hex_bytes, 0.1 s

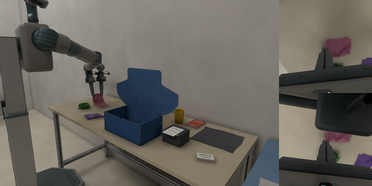R -456 423 1760, 14 99 -6, 62 -13 -78, 2. L -382 423 1819, 3 99 -15, 62 -14 -77, 3. Base. Camera 528, 0 23 97, 100 0 0

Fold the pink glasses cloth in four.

80387F7FB84680A805FE780287B7FD8487FA7EDFDA800800800
